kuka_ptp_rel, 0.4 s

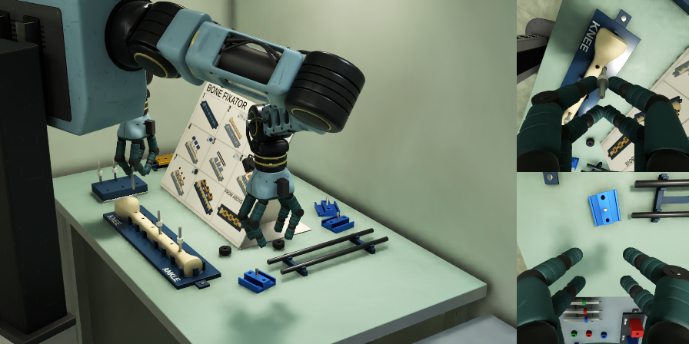R joints 42 83 -83 136 -125 68 -102, 274 -278 141, 0 0 -100, 95 -31 0, 43, tips 19 -29 131, 19 30 132, -19 29 131, -19 -29 131. L joints 74 51 -109 124 -117 71 91, 333 162 141, 0 1 -100, 98 21 0, 7, tips 18 12 130, 19 -12 131, -19 -5 128, -19 6 128. Torso joints 907. Base. Camera -747 -1120 795, 71 60 -37, 65 -76 0

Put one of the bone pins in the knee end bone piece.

R: PTP_REL {A1 0.04, A2 0.02, A3 0.03, A4 0.11, A5 0.02, A6 0.09, A7 0.05}
L: PTP_REL {A1 -3.67, A2 -9.15, A3 -1.47, A4 -4.84, A5 -3.62, A6 -0.82, A7 6.25}
L: GRIP(0.0)
